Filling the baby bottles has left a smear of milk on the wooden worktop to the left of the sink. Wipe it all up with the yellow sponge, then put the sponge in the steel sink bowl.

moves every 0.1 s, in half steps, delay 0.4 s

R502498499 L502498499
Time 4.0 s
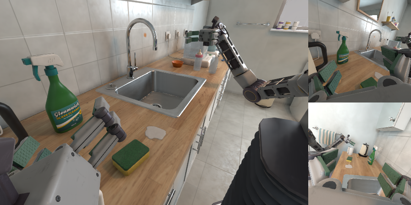C530 R552523435436507424424503565112e647589437 L469541296477507597586455524112e549608218

hold
Re500496497 Le504496502
Re504492495 Le508492504
R503498498e504490492 Le512488503
Re506488491 Le515484504
Re507484490 Le519480506
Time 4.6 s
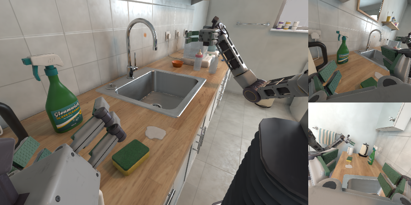C530 R552523435436507424424503565112e647589437 L469541296477507597586455524112e549608218

Re509482488 L502500499e520478507
Re510480487 Le522476506
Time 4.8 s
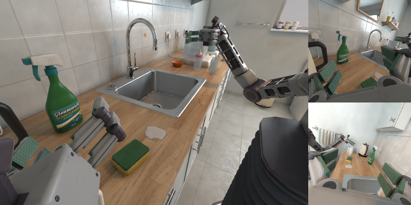C530 R552523435436507424424503565112e648588435 L469541296477507597586455524112e551606218

Re510478487 Le522474506
Re509476486 Le520472507
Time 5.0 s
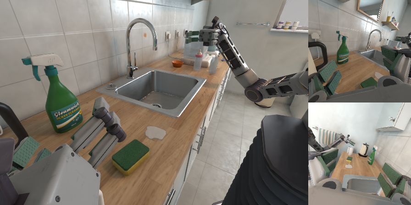C530 R552523435436507424424503565112e649587435 L469541296477507597586455524112e552605218

Re508478487 L502498499e519472506
Re508478487 Le516474505
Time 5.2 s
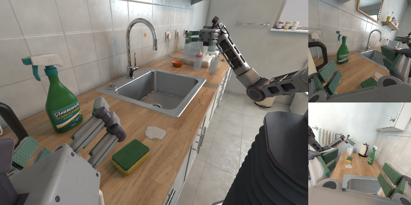C530 R552523435436507424424503565112e651584433 L469541296477507597586455524112e556602219

R502498499e507480490 Le515476506
Re506482491 L502496499e511478504
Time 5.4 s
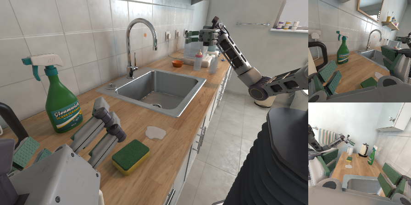C530 R552523435436507424424503565112e652582431 L469541296477507597586455524112e559599220

R504496499e502484493 Le508482504
Re502488496
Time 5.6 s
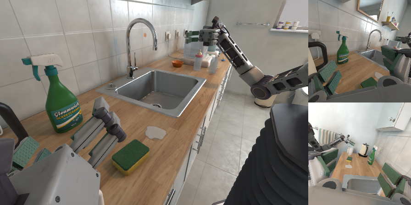C530 R552523435436507424424503565112e653581430 L469541296477507597586455524112e560597220

R502496499
hold
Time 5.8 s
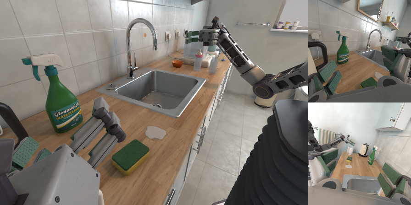C530 R552523435436507424424503565112e654578428 L469541296477507597586455524112e563594221

hold
hold
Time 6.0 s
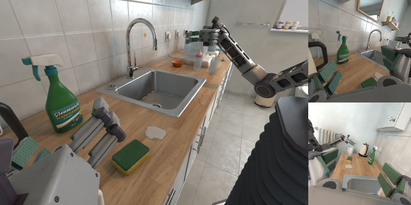C530 R552523435436507424424503565112e655576428 L469541296477507597586455524112e564592221

hold
R492504479502500499500
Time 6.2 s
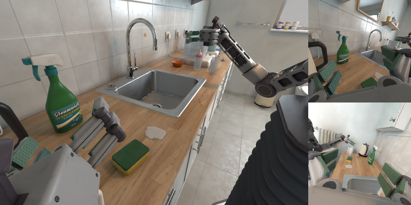C530 R552523435436507424424503565112e655576428 L469541296477507597586455524112e564592221

R478516457505500496500
R462526436508500494500
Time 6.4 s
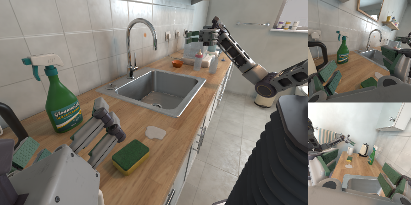C530 R552523435436507424424503565112e655576428 L469542296477507597586455524112e564592221

R456532423508500494500
R452534419510500493500
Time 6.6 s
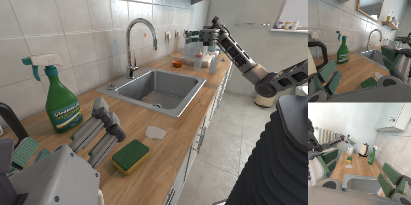C530 R552523435436507424424503565112e655577427 L469541296477507597586455524112e564592221

R451536417510500493500e479510486
R454534417511500494500e475510483
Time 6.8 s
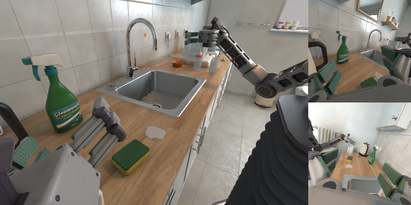C530 R549525431436509424424503565112e654577427 L469541296477507597586455524112e564592221

R454534417511502494500
R452536419510502493500
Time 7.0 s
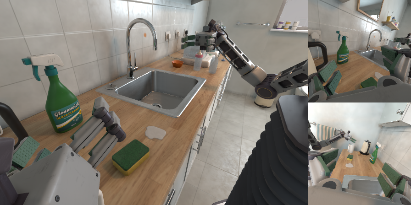C530 R543530420436515424424503565112e653579425 L469541296477507597586455524112e564592221

R451536417510500493500
R451536417510500493500e460504487
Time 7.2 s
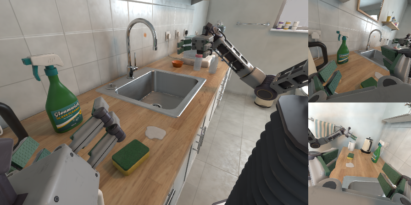C530 R537534411437519425424503564112e650580423 L469541296477507597586455524112e564592221

R452536419510500493500e458504484
R452534419511502492500e455504483
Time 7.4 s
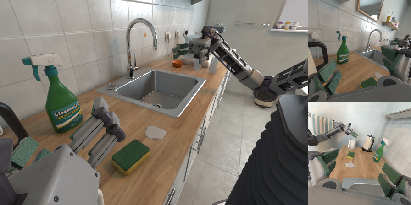C530 R531538402437524426424502565112e648580422 L469541296477507597586455524112e564592221

R453534420512502493500e452502483
R454536417511500494500e450500480
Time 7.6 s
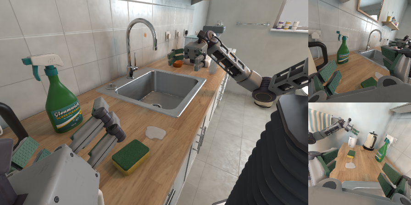C530 R526542395438527426424502565112e646580422 L469541296477507597586455524112e564592221

R452536419510500493500e447500475
R452536419510502493500
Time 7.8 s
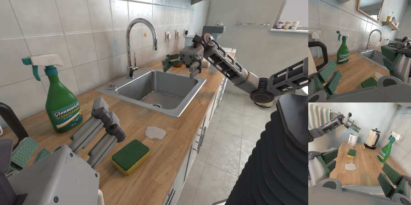C530 R519547384439533428424502565112e639581419 L469541296477507597586455524112e564592221

R452534419510502493500
R452534419510500493500
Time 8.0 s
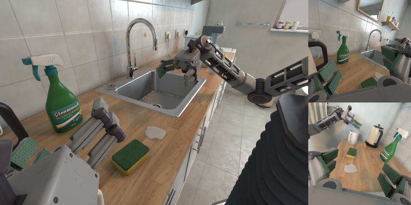C530 R513551375440538429424501565112e634581417 L469541296477507597586455524112e564592221

R453536420510500493500e441494461
R454536422511502494500e442494456
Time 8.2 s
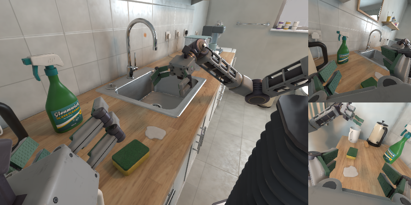C530 R508556366441542431424501565112e628581414 L469541295477507597586455524112e564592221

R457532425511502494500e445490459
R465526439508502494500e452488466
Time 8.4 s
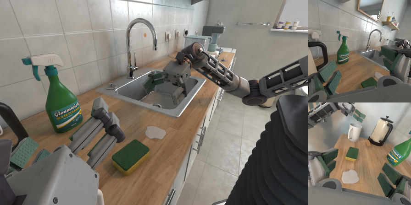C530 R502560357442546432424501565112e621580411 L469541295477507597586455524112e564592221

R477516460505500496500e467490475
R490506480
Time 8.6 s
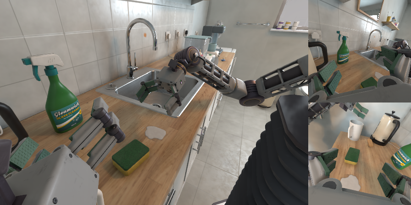C530 R497563350444549433424501565112e618580409 L469541295477507597586455524112e564592221

hold
L504496502
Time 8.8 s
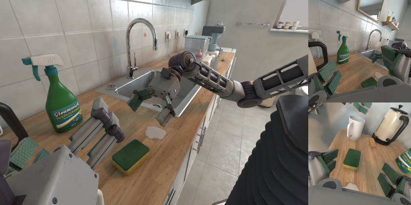C530 R491568340445554436424500565112e610579403 L469541295477507597586455524112e564592221

hold
hold
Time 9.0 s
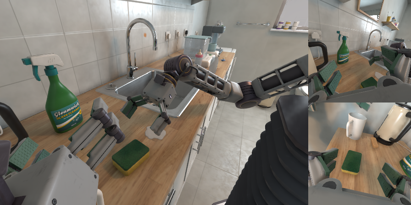C530 R489570337446555437424500565112e608578402 L468541295477507597586455524112e564592221

hold
R503496500
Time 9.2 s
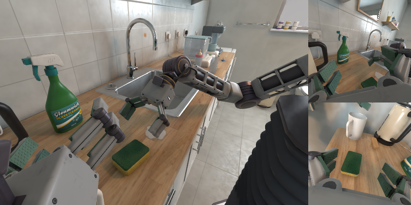C530 R488570336446555437424500565112e608578401 L469541296477507597586455524112e564592221

R504494502
hold
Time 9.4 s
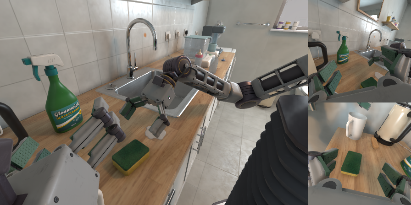C530 R488570336446555437424500565112e608578401 L469541296477507597586455524112e564592221

hold
hold
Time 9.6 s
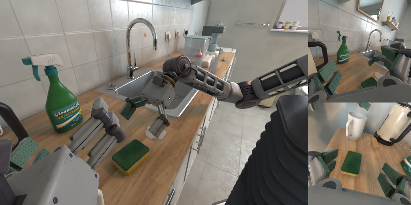C530 R488570336446555437424500565112e608578401 L469541295477507597586455524112e564592221

R500506483502500499497
R495516464
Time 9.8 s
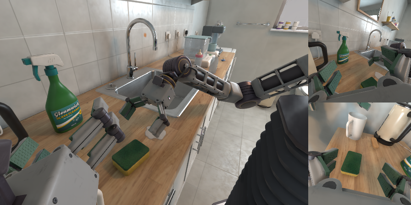C530 R488570336446555437424500565112e608578401 L469541296477507597586455524112e564592221

R491526452
R490534450500500500486
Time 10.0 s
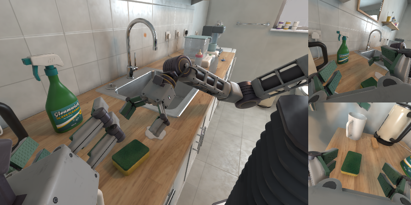C530 R488570336446555437424500565112e608578401 L469541296477507597586455524112e564592221

R491538462
R493536478500500500488
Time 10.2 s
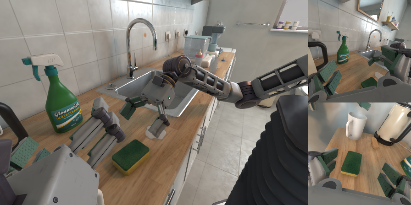C530 R488571335446556437424500565112e607578401 L469541296477507597586455524112e564592221

R493530488
R494524492
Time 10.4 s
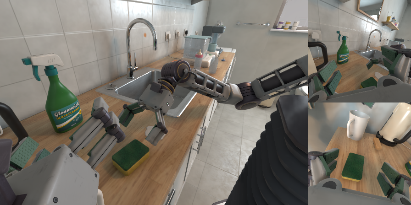C530 R486575328446556437424500565107e605579396 L469541295477507597586455524112e564592221

R499512496
hold
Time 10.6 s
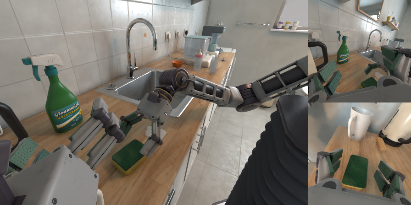C530 R485580324447556437424500565093e605580395 L468541295477507597586455524112e564592221

hold
R503496500500502500460
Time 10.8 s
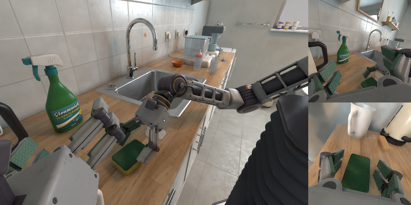C530 R484583323447557437424500565090e605580394 L469541296477507597586455524112e564592221

R503496500500502500460
R503496500501500502460
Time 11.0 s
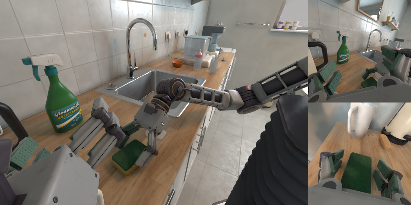C530 R484585323447557437424500565090e605580393 L469541296477507597586455524112e564592221

R504496502501500502461e500502493
hold
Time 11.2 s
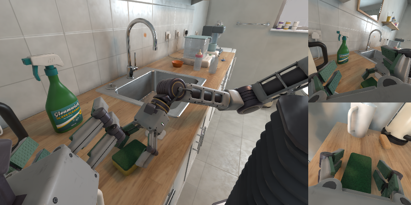C530 R484585323446557437424500565090e605580393 L469541295477507597586455524112e564592221

R503500500
hold
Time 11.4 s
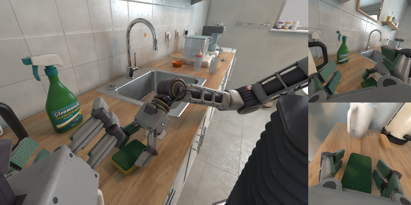C530 R484585323446557438424500565075e605580393 L469541296477507597586455524112e564592221

hold
R503496500
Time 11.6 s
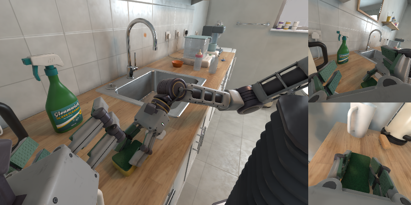C530 R484584323446556438424500565052e606581393 L469541296477507597586455524112e564592221

R508480504
R516464511
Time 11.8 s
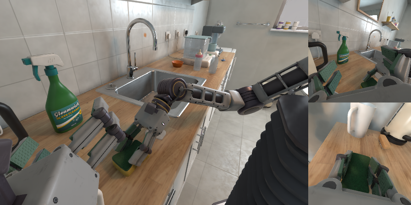C530 R484584323446556438424499565048e606581393 L469541296477507597586455524112e564592221

R530462523
R544470532502498499500
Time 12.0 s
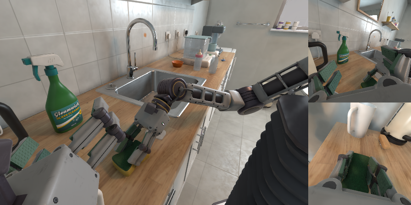C530 R484584323446556438424499565045e606581393 L469541296477507597586455524112e564592221

R561486545
R571496552502500499500e554518539
